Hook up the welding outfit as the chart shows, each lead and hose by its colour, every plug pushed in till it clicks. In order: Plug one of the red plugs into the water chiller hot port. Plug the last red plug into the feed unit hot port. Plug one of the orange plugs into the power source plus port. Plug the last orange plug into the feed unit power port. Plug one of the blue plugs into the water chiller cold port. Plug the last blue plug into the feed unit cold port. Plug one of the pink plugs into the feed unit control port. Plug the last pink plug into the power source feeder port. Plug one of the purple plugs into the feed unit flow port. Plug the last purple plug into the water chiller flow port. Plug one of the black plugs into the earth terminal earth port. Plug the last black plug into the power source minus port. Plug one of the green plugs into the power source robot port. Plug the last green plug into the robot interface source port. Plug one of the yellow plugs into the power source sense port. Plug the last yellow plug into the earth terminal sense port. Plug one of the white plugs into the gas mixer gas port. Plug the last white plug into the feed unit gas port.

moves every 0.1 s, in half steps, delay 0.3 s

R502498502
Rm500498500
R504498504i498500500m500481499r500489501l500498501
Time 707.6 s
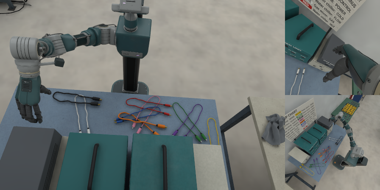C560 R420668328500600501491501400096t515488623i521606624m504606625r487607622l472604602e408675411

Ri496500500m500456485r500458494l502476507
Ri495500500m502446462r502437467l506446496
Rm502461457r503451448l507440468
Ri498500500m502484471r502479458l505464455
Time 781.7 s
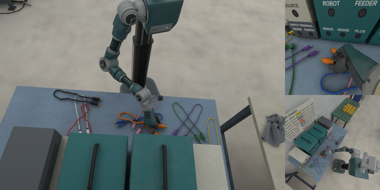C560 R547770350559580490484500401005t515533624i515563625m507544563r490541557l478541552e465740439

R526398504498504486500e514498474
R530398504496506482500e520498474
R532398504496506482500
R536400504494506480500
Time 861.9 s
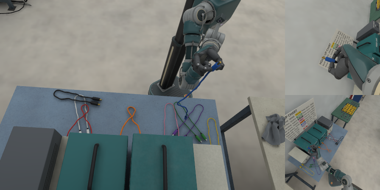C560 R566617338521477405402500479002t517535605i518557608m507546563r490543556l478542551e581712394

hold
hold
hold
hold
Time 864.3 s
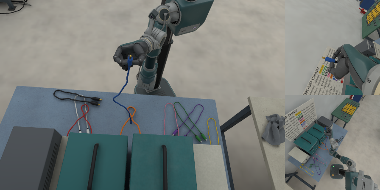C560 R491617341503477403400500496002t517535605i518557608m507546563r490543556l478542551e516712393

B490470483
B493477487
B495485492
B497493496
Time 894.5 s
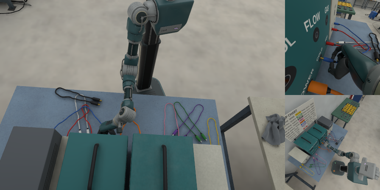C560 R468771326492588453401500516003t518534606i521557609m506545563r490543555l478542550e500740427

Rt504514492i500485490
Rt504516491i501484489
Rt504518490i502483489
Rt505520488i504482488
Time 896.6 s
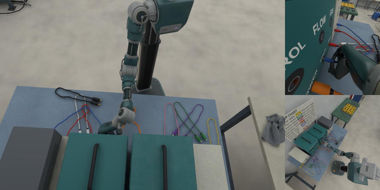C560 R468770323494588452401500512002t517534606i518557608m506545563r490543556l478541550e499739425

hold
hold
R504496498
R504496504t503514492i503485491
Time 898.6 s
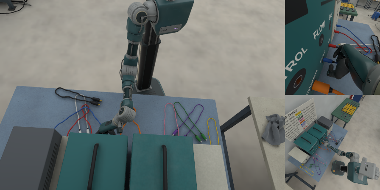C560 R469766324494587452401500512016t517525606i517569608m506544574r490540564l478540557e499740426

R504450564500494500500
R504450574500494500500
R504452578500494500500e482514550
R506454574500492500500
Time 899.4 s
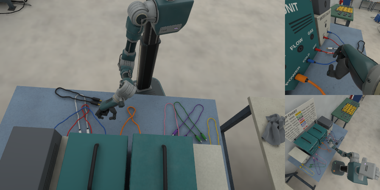C560 R470745350498587451400500505016t517525606i517569608m506544574r490540566l479540559e494745444

hold
hold
Rt500499501i500501502
Rt500494509i498508511
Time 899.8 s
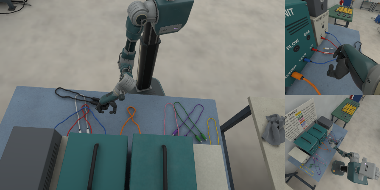C560 R470743354498588452400500504016t517525606i517569608m506544574r490540566l479540559e494746446

Rt500481517i497522517
Rt501471515i499529512
Rt499471507i501522504
Ri501513499
Rt498492499i500506499
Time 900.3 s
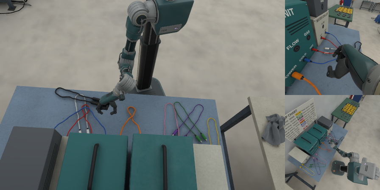C560 R470743354498588452400500504030t517517617i515580621m506544574r490540566l479540559e494746446

hold
hold
hold
B500504500
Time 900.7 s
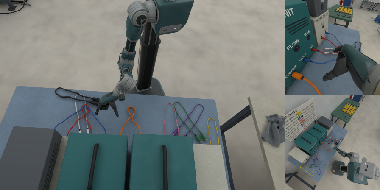C560 R470743354498588452400500504072t516488623i515606624m506544574r490540566l479540559e494746446

B500516500
B500532500
R510496504498498502500 B501546500
B501554501
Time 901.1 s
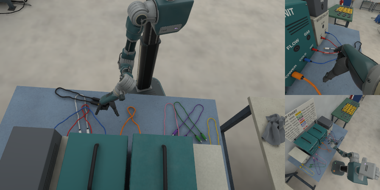C560 R471743354498588452400500504072t516488623i515606624m506544574r490540566l479540559e496746447

B501555501
B500550500
B500538500
R492500502 B500523500
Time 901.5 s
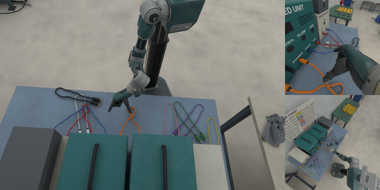C560 R494743361498587451400499503072t516488623i515606624m506544574r490540566l479540559e516746453

hold
hold
hold
hold
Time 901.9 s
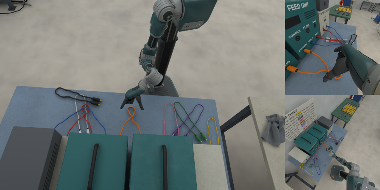C560 R504742364498587451400499503072t516488623i515606624m506544574r490540566l479540559e526746457

R508496504
hold
hold
hold
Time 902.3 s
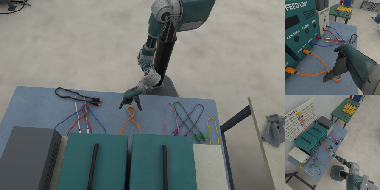C560 R502743364498587452400500503072t516488623i515606624m506544574r490540566l479540559e526746457

R526504494498500500500t499505501i500498500
R556510486494502500500t500510502i500493502
R582516479492504500500t500514501i500489501
R594520475490504500500i500485501
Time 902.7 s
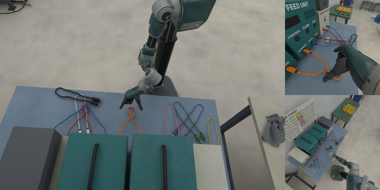C560 R504743363498587451400500503070t515489623i515605624m506544574r490540566l479540559e527746457

R600522471490504500500i500488500e534500486
R602522471490504500500i500488500e518496480
R598522473490504502500t500502498i500488500e530496478
R600522473488504500500t500508500i500488500e550496482
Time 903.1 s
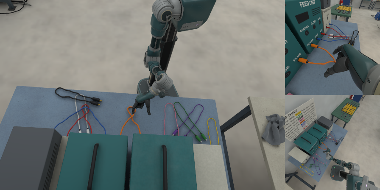C560 R521747358497584446400500506049t516503627i515590625m506544574r490540566l479540559e536747455

R600522471488502500500t500512500i500489500e556494480
R594524469490502500500t500511500i500495500e554490478
R576534465492502500500t500510500i500496500e536488470
R554544458494502500500t500505500i500499500e510486460
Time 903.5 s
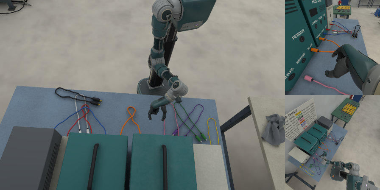C560 R544752350494579439400500509033t516511625i515574625m506544574r490540566l479540559e547746450

R526548456t500505499i501490498r500500499e488486458
R506546460t500501500i500499500r500501500e476486458
R498528478t500501500i500499500r500500501e480490474
Rt500512498i500492498m500500499r500500499l500500499e490496490
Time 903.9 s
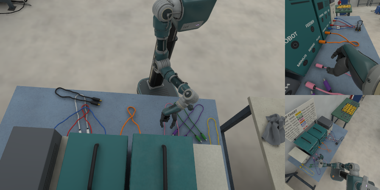C560 R556759343493576436401500510023t515520625i515570625m506544574r490540566l479540559e551744445

Rt499502500i499502500m500500501r499500500l500499501
R502498504t499500501
Rt500496501r500500501
hold
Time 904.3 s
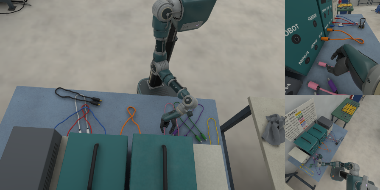C560 R556764338493576436401500510011t515527623i516563624m506544573r490540565l479539559e548742439

R500498502
hold
R500498502
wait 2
R500508494e488494488
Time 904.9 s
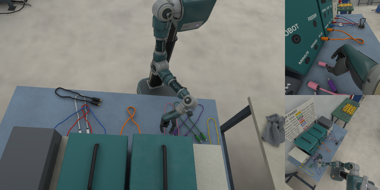C560 R556765338494577436401500510018t515524624i515569625m507544575r490540566l479539560e548742439

R498518486e480490478
R496528480e488490476
R496532478e500490480
R498532476e506490480
R498528478
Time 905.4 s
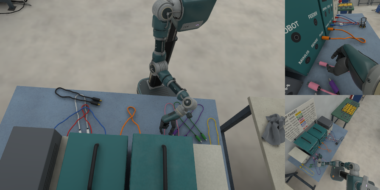C560 R555768335493577436401500510018t515524624i515569625m507544575r490540566l479539560e545740436

R498524482
R498518486
R500514490
R500510494
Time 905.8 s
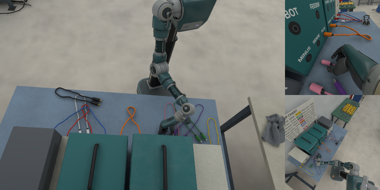C560 R555775330494577436401500510018t515524624i515569625m507544575r490540566l479539560e547738432

R502504496
hold
Rt499500500
Rt499503500i500498500
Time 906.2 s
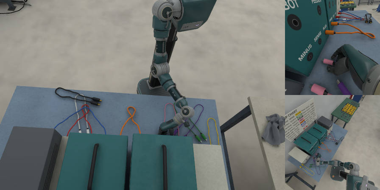C560 R555777328494576436400500510018t516524624i515569625m507544575r490540566l479539560e547737431

Rt499505500i500496500
hold
Rt499505500i500496500
Rt499505500i500496500
Ri500496500
Rt499505500i500495500
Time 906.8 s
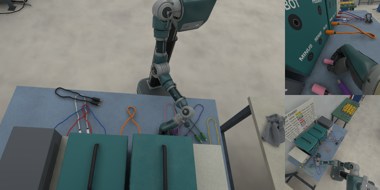C560 R555777328494576436400500510013t516528624i515566625m507544575r490540566l479539560e548737431

Rt499505500i500495500
Rt499501500i500497500
R500502504t500511496i502489496m500500498r500500499l500501499
Rt501523491i504478491m500500497r500500497l501500497
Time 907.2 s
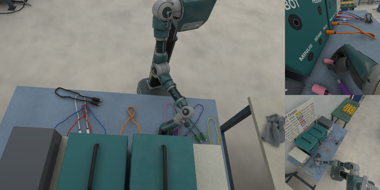C560 R555777328494576436400500510006t516532625i515562626m507544575r490540566l479539560e548737431

Rt503531486i506471486m500500497l501500497
Ri505473487m500500497r500500497l501501497
Rt502531486i505472486m500500497r500500497l501500497
Rm500500497r500500497l500500498
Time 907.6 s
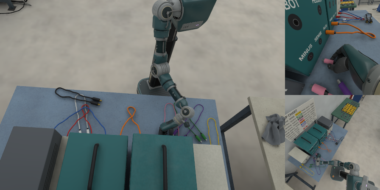C560 R555777328494576436400500510004t516533624i516560625m507544572r490540564l479539558e547737431

Rm500500497r500500497l500500498
hold
R500498502t502530487i504471486m500500497r500501497l500501498
R500488502
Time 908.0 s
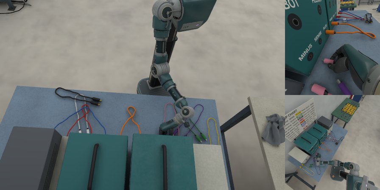C560 R555777328494577436400500510003t517534624i517560625m507544569r490540561l479539555e547737431

R500474502m500500497l500501498
R502452502t503523491i504478491m500500497r500501498
R500432504t501515495i502486495l500501498
R492416508t502514495i501487495m500501498r499501499
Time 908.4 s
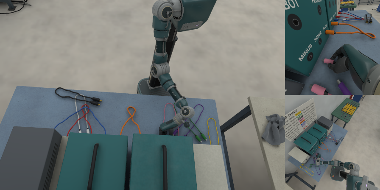C560 R555776328494577436400500510003t516534624i516560625m507544565r490541558l479540553e547737431

R482408514r499502499e478498496
R466408526t503517494i502483494m500501500e466502500
R452414534t503520493i503480493e458504508
R442418540t503523491i504478491e456504510
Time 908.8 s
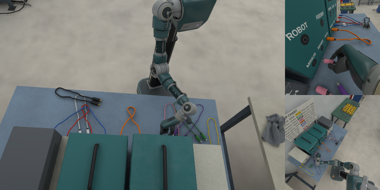C560 R553761329494577436400500510004t515534624i516561625m507545562r490542556l478541551e545737431

R440418540t503526489i505475489e454502508
R440418542t503529488i504472487e460500506
R438418540t504530487i505471486e486504510
R438418538500500500500e510506508
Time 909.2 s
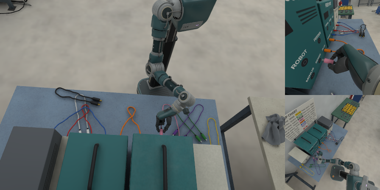C560 R543743336494577436400500510004t516534624i517561625m507545562r490543556l478542550e535738433

R436420534e508500498
R432418526e504492486
R428418520e510486476
R430420518t502523491i504478491e508482466
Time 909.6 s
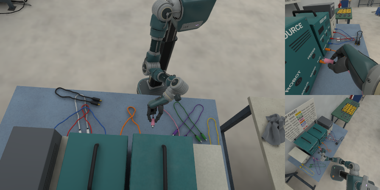C560 R529726343494577436400501510004t516534624i516560625m507545563r490543556l478542550e534739434

R430424516t501514495i502486495m500500499e504478462
R430448508502500502500t501514496i502487496e502482470
R434482498
R442526488t502516495i503485495m500500501
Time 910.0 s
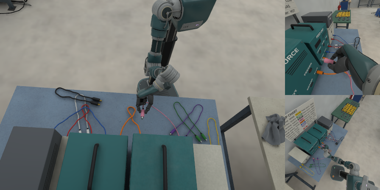C560 R516711347494577436400501510004t516534624i516560625m507545563r490543556l478542550e535736430

R446560480500500500500t501514495i502486495
R452584476t501515495i502484495
R460594478500500500500t502518493i503481493
R470598482t502522492i504479492e486522544
